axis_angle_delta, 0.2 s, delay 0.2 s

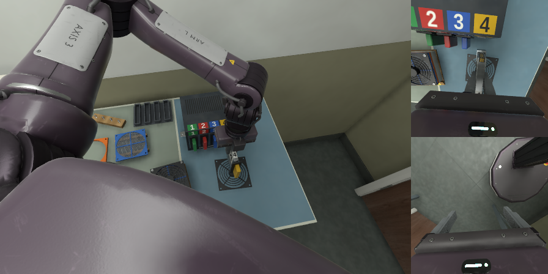R 64 -368 770, 0 0 -100, 0 100 0, 110. L 403 94 926, 0 0 -100, 63 -78 0, 15. Base. Head 29 60. Camera 112 32 1502, 44 24 -87, 48 -88 0

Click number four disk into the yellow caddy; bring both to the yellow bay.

right position: 0.0 0.0 0.0
left position: 0.8 0.7 -4.2; rotation: 0.63 -0.77 0.10 0.5; gripper: 0.0
base: 0.0 0.0 0.0
